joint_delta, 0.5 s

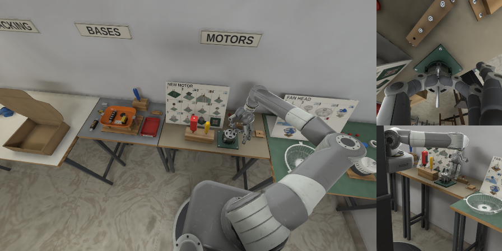R joints 50 88 78 93 137 -99 18, 584 5 92, -23 15 -96, -60 -80 2, 1, tips 0 -15 159, 30 95 176, 0 10 161, -30 95 176. Torso joints 853. Base. Camera 9 175 910, 54 14 -83, 26 -97 0

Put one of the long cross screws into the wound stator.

R499509493497488509494499t500507496i500500500m500489494
